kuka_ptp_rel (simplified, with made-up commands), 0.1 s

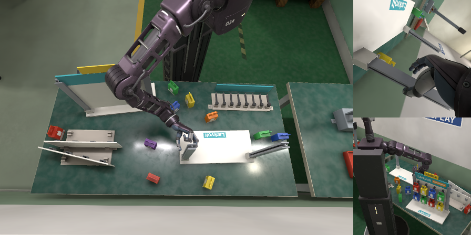R joints 13 70 -90 98 -85 -71 72, 349 -359 155, 83 -53 -19, 55 83 7, 44, tips 10 11 104, 20 67 105, 5 68 105, -9 33 52, -18 32 47. Torso joints 774. Base. Camera 418 -503 920, -25 24 -94, 60 80 4

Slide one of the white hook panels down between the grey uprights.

PTP_REL {A1 0.13, A2 2.35, A3 0.03, A4 3.41, A5 1.04, A6 1.69, A7 0.43}
GRIP(42.2)
